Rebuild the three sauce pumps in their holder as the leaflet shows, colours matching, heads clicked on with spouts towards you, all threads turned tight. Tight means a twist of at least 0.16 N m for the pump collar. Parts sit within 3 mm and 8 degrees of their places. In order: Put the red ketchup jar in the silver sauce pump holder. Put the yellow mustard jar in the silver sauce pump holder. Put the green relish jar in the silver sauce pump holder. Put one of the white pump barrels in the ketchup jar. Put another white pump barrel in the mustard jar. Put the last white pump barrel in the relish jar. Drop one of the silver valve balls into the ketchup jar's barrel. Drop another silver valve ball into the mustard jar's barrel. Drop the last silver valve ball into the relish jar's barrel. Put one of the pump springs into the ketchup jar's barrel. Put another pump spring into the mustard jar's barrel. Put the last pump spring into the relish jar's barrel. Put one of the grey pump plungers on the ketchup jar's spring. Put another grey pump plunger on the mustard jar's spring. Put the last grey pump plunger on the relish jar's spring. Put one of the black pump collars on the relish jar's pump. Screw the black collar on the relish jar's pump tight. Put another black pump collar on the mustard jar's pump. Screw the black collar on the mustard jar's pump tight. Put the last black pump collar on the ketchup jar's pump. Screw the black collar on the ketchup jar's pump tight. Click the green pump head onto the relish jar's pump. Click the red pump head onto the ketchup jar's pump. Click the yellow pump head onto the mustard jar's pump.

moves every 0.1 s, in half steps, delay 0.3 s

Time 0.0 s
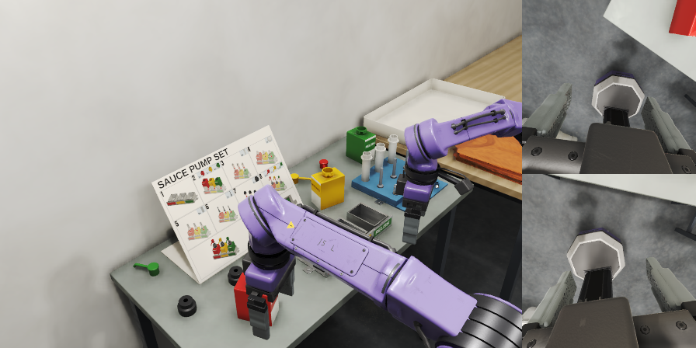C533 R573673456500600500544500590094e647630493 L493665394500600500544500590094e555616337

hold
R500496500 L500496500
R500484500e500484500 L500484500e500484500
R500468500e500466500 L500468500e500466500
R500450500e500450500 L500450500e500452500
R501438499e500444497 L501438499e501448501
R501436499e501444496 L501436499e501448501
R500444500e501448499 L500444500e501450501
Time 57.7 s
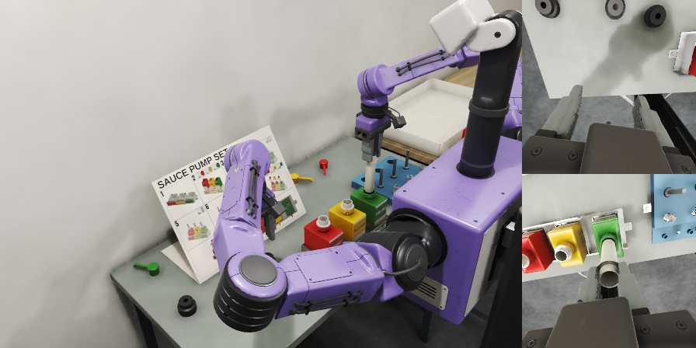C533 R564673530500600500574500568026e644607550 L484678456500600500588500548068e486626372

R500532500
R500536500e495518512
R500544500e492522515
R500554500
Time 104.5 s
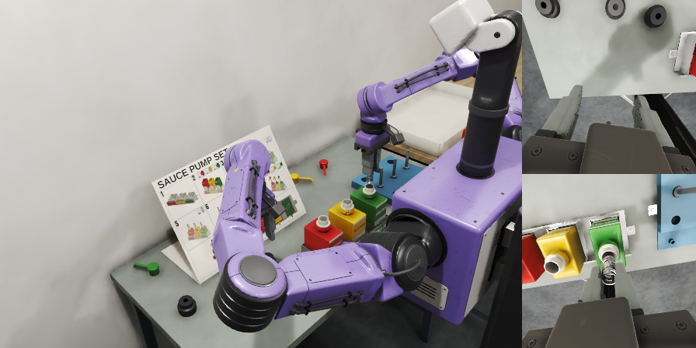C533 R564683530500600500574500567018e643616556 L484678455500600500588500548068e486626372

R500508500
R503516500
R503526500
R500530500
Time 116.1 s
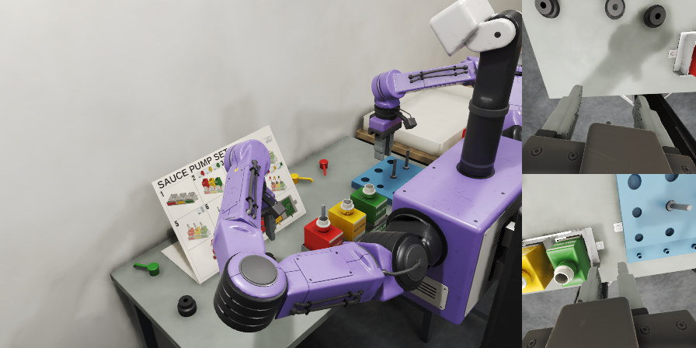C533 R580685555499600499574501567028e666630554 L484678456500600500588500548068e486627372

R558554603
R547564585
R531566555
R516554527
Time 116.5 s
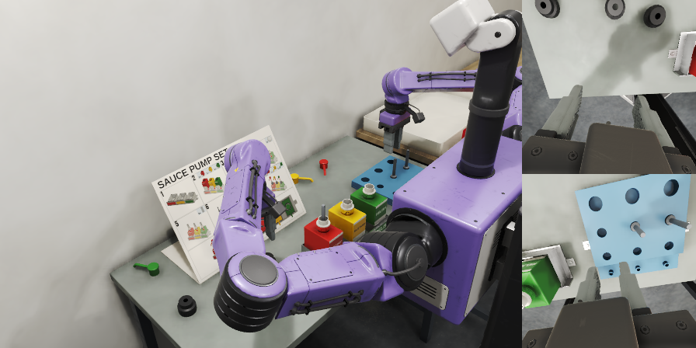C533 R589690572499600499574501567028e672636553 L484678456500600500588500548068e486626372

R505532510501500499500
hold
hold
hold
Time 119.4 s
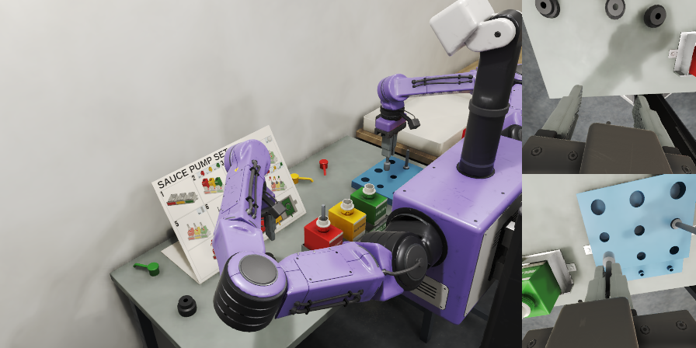C533 R583691566500600501574500567009e666632555 L484678456500600500588500548068e486626372

R431448403
R429456402e420440496
R428464401e413444492
R428478398e406450488
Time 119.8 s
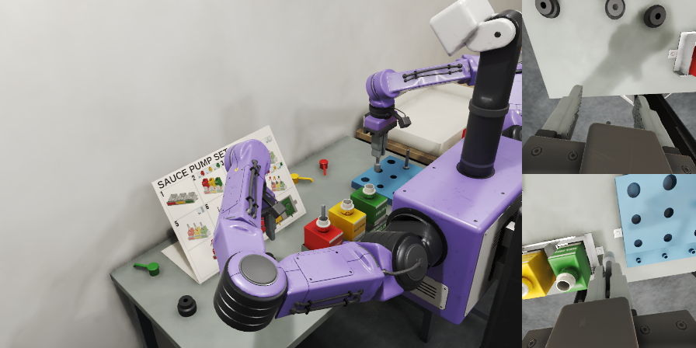C533 R572682551500600500574499567009e658624556 L484678456500600500588500548068e486626372

R426488396e401454481
R425500395e397462477
R426508399e398470473
R439512416e412480475
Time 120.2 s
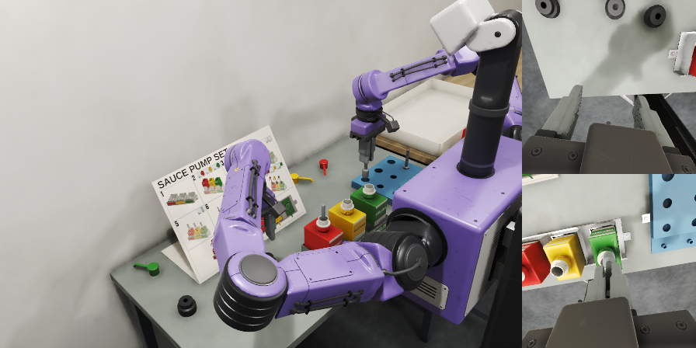C533 R558676531501600501574499567009e638611554 L484678456500600500588500548068e486626372

R452512436e434488481
R474508463
R488504484
R497502497
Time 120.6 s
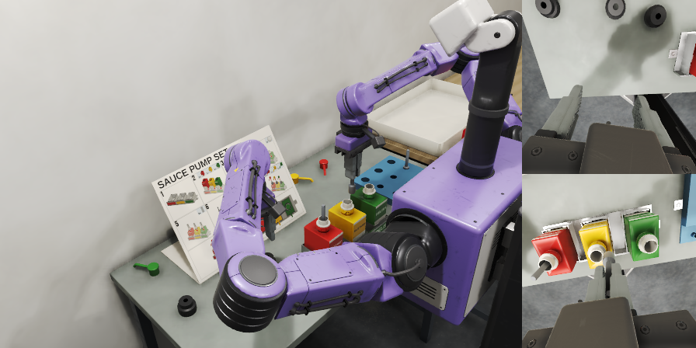C533 R547678515501600501574499567009e622607549 L483678455500600500588500548068e486626372

hold
hold
R500508500
R500518500
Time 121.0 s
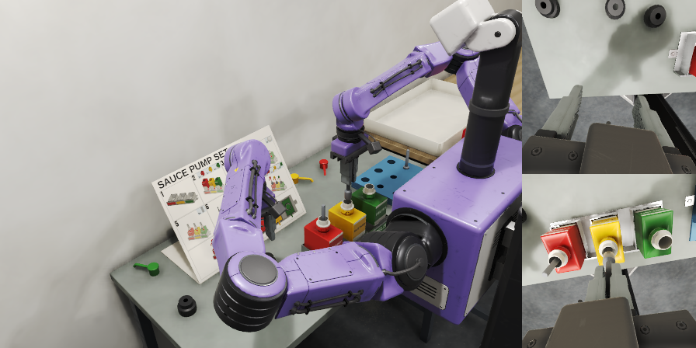C533 R545678513500600500574500567009e620607549 L484678456500600500588500548068e486626372

R500528500
R500534500
R500536500
R500538500e491518508
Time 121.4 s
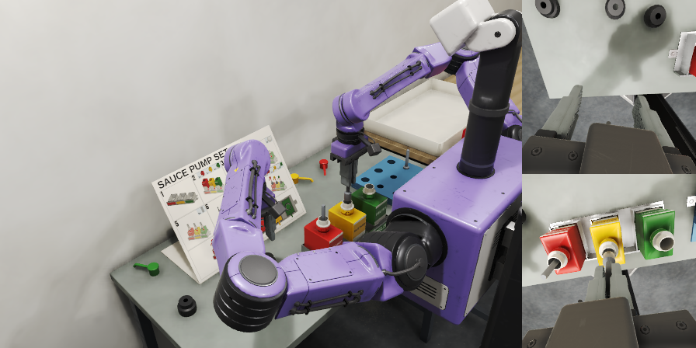C533 R545680513500600500574500567009e619607549 L484678455500600500588500548068e486626372

R500538500e489520509
R501538499e489520509
R500534500
R500530500
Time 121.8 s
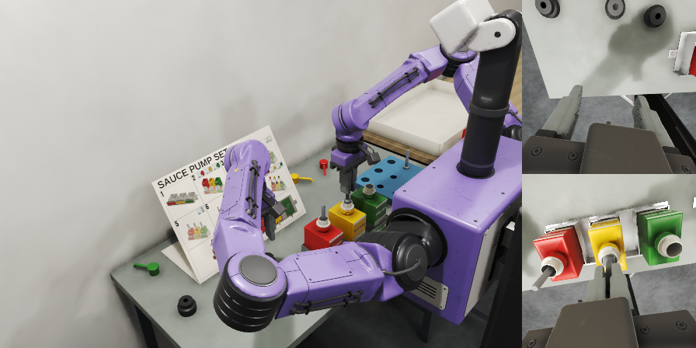C533 R545688513500600500574500567009e617610550 L484678455500600500588500548068e486627372

R500518500
hold
hold
hold
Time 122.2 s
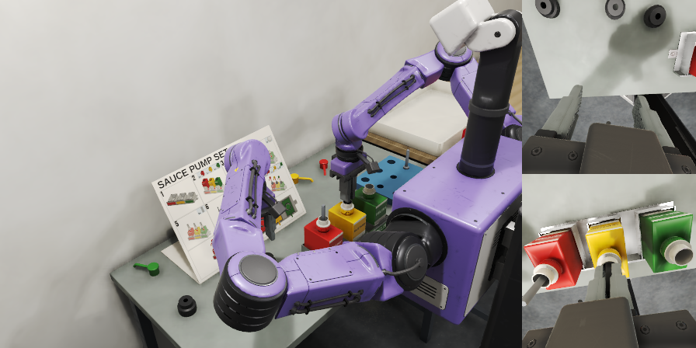C533 R545693513500600500574500567009e616612551 L484678456500600500588500548068e486626372

R500500500500500500511
hold
hold
hold
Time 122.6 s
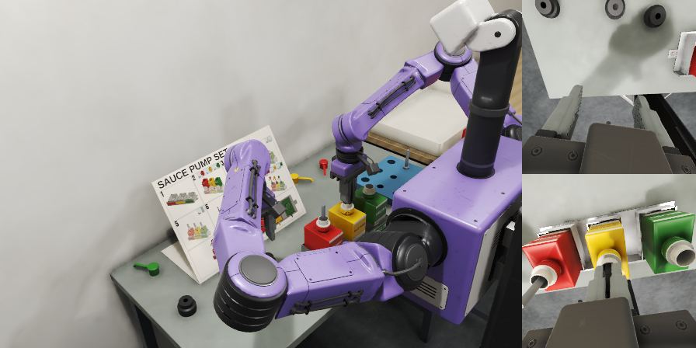C533 R545693513500600500574500567020e616612551 L484678455500600500588500548068e486626372

R501496501
R501472501
R501442501e518478492
R505408507e532468488
R514392518e545466489
R534402543e568476499
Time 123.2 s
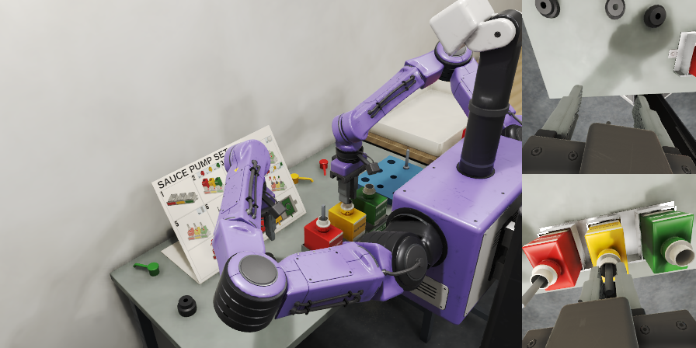C533 R545692513500600500574500567020e616612551 L484678456500600500588500548068e486626372

R555426568500500500504e588494509
R570462590e600518520
R578490599e603534523
R579514603e599550524
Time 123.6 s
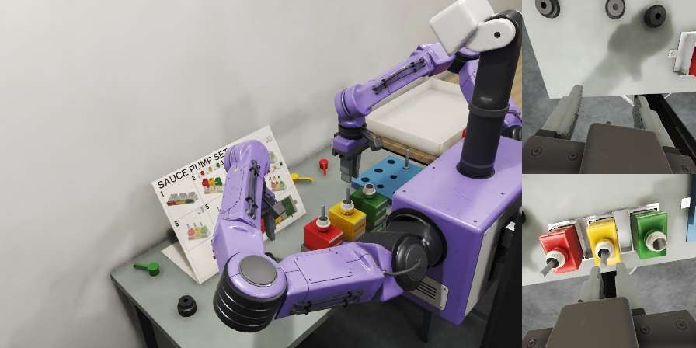C533 R548675516500600500574500567020e624606550 L484678455500600500588500548068e486626372

R581526602e596556519
R579536600e591564515
R578542599501500499504
R578548599
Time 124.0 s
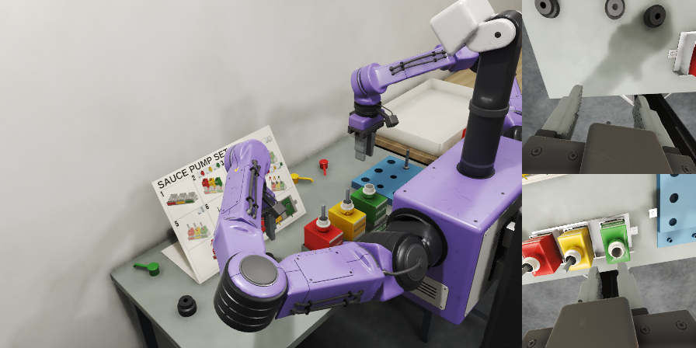C533 R562671535499600500574501567024e647614554 L484677456500600500588500548068e486627372

R576550598
R576552595
R576554595
R575554596
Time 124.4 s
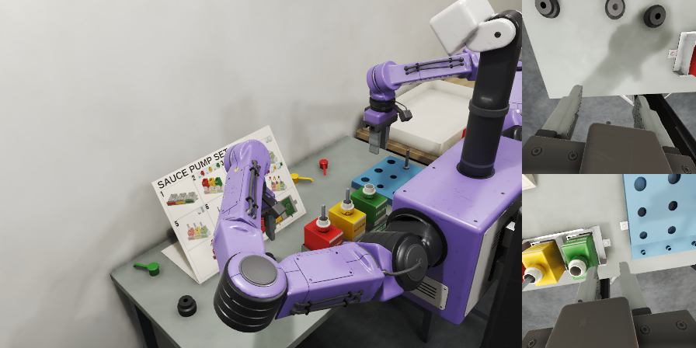C533 R576678553499600499574501567028e662626555 L484678456500600500588500548068e486627372

R575554596
R575554596
R576556595
R576556595
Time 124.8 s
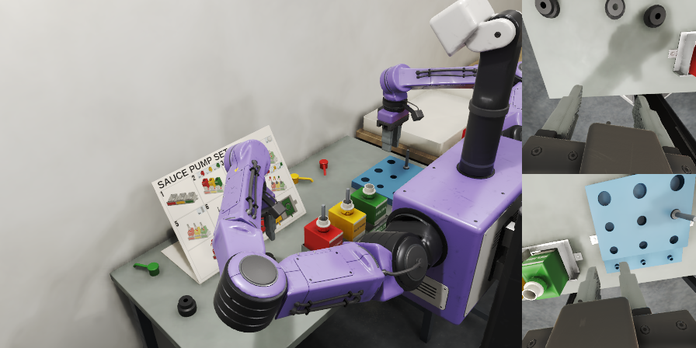C533 R587686567499600499574501567028e670634553 L484678455500600500588500548068e486627372

R573554592
R563546580
R549536560
R529520537
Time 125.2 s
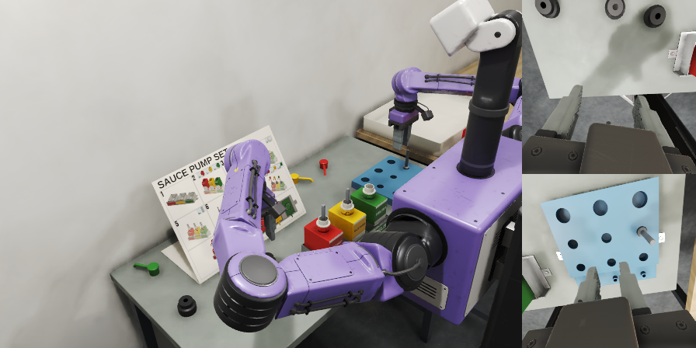C533 R602697586499600499574501567028e678643549 L484678456500600500588500548068e486626372

hold
R504502504501500499500
hold
hold
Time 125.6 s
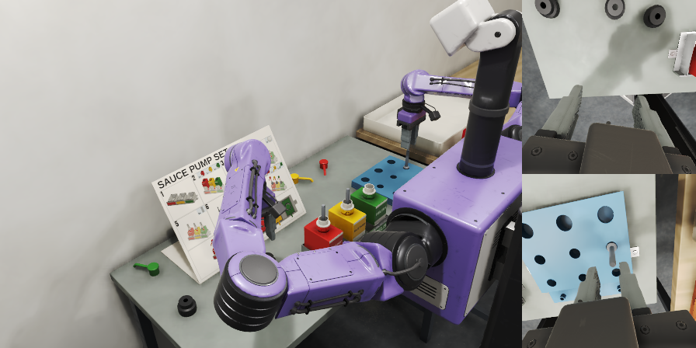C533 R610702596499600500574501567028e679644549 L484678456500600500588500548068e486626372

R500522500
R499544501
R500560500
R500558500
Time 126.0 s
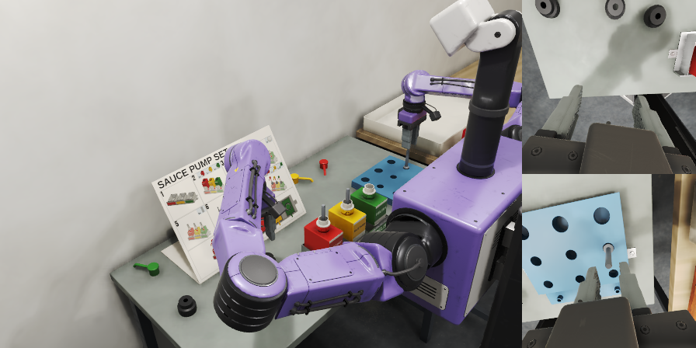C533 R610702596500600500574500567028e679644549 L484678455500600500588500548068e486626372

R500548500
R500534500
R499520499
hold
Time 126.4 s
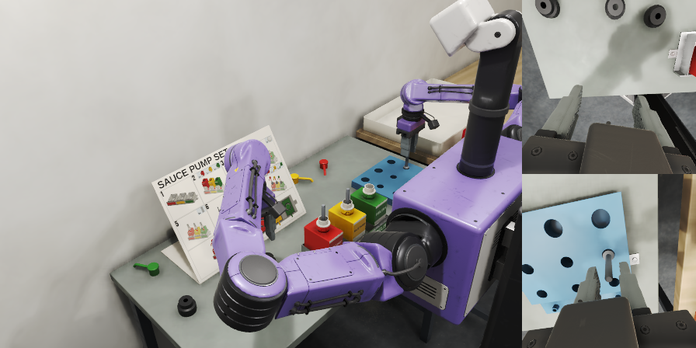C533 R610711597500600500574500567028e678645549 L484678456500600500588500548068e486626372

R500502500
R500500500500500500479
hold
hold
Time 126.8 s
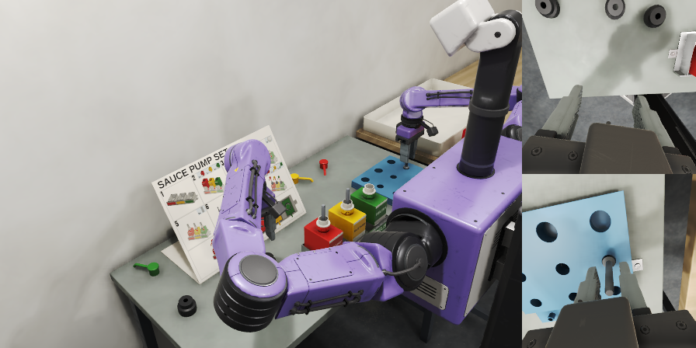C533 R610716596500600500574500567028e678645550 L484678456500600500588500548068e486626372

hold
R500494500
R500470500500500500497
R497442495
R480420471
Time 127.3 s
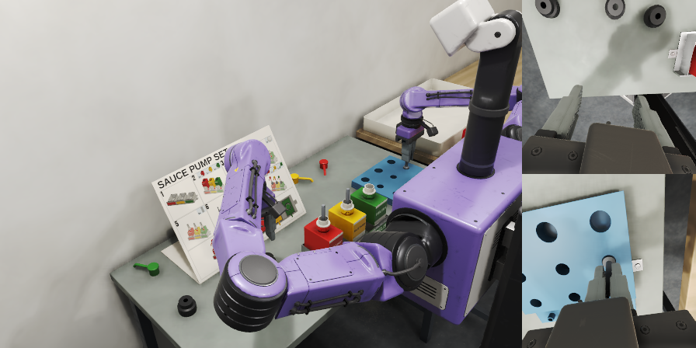C533 R610716597500600500574500567009e678645550 L484678456500600500588500548068e486626372

R461414444
R446420422
R438430410e486482509
R432440405e477476514
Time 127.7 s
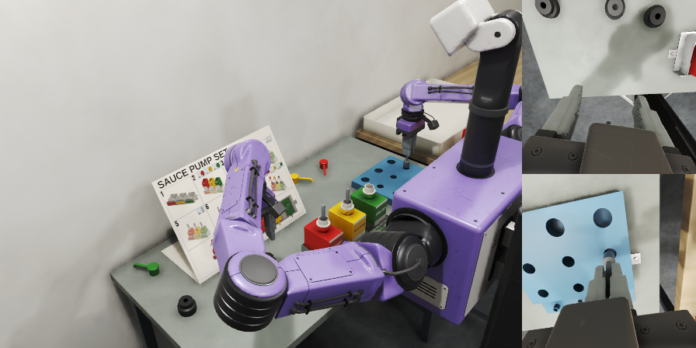C533 R608706594500600500574500567009e679644549 L484677456500600500588500548068e486626372

R431448400
R429452396
R429452396
R429452396
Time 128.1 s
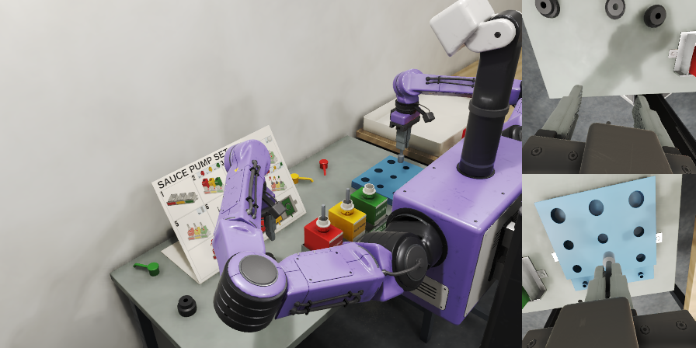C533 R597693578500600501574500567009e676640551 L484678455500600500588500548068e486626372

R429452396
R428456395e431438514
R428460395e424438510
R425472392e415438508
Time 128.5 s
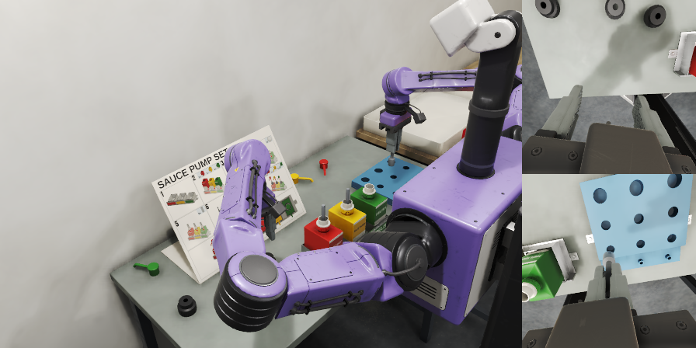C533 R586686563500600501574499567009e669633553 L484678456500600500588500548068e486626372

R426482394e411440501
R437494409e419452497
R452502430e436468497
R472504459
